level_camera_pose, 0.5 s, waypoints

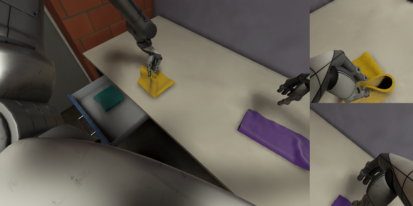R 493 414 287, -8 99 7, 55 -1 83, 46, tips 14 20 134, 25 82 135, 6 82 135, -11 82 131. L -18 501 497, -19 88 -43, -77 -41 -50, 0, tips 17 -39 136, 28 -54 136, 8 -56 137, -11 -51 132. Base. Head 22 58. Camera 1430, 0 85 53, 100 0 0
R623603322492599507555499583046t500500500i500500500m500500500r500500500 L495625374481588457423459450000t500500500i500500500m500500500r500500500 B500500500 E500500

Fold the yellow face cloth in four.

R623603322492599507555499583045t500501500 L504631381472590466427457446000t503473489i494513495m498510495
